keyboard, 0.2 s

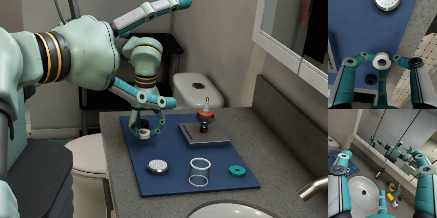R 0 188 598, 76 7 64, 64 1 -77, 142, tips 0 -82 147, 71 41 147, -71 41 147. L -22 616 1136, 0 100 0, -58 0 -82, 38, tips 0 26 146, 24 -14 146, -24 -14 146. Base. Camera 675, 3 43 90, 100 -6 0

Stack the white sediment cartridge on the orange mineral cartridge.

L> d34 r30 w14 x15
